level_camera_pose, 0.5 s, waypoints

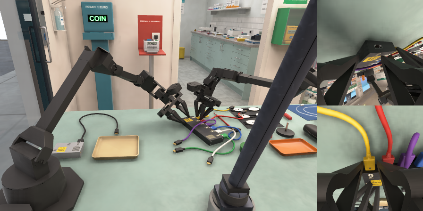R 184 402 843, -32 94 -14, 41 0 -91, 25. L 120 395 809, 73 62 -28, 57 -33 76, 41. Camera 426, 1 38 92, 100 -1 0
R546600461468594486541500409025 L530599452573562472557467576041

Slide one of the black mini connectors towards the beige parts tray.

R551590462467594486539500408040 L528593450573564475552471580038
